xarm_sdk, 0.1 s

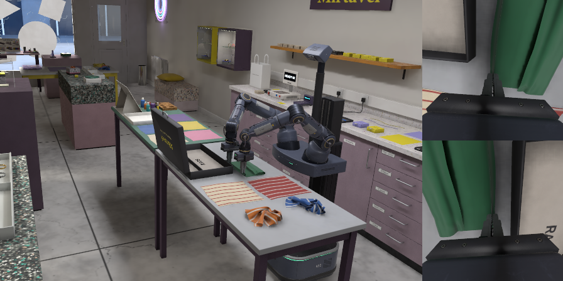R 559 -86 878, 3 0 -100, 100 0 3, 2. L 563 94 878, 2 0 -100, -100 0 -2, 2. Base. Camera 1746 2031 1774, -43 -85 -30, -90 43 4
right.set_servo_cartesian([558.7, -85.9, 878.1, 178.5, 0.1, 90.2])
right.set_gripper_position(15)
left.set_servo_cartesian([563.0, 94.3, 877.8, -178.7, -0.1, -89.9])
left.set_gripper_position(14)
base.move(0.0, 0.0, 0.0)

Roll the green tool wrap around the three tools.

right.set_servo_cartesian([546.2, -86.2, 899.4, 177.0, 0.2, 90.2])
right.set_gripper_position(23)
left.set_servo_cartesian([550.4, 94.0, 899.2, -176.7, -0.4, -90.0])
left.set_gripper_position(24)
base.move(0.0, 0.1, 0.0)
